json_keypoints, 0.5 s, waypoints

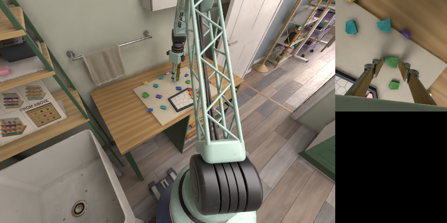R 785 -487 45, 0 0 -100, 37 -93 0, 62. Base. Camera 41 164 785, 50 -38 -77, -60 -80 0
{"arm": {"points": [784.3, -487.2, 165.2, 769.2, -449.3, 45.1, 799.9, -525.3, 45.2]}, "base": [0.0, 0.0, 0.000]}

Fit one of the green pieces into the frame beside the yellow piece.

{"arm": {"points": [784.3, -487.2, 164.6, 774.1, -461.3, 44.6, 795.0, -513.3, 44.6]}}
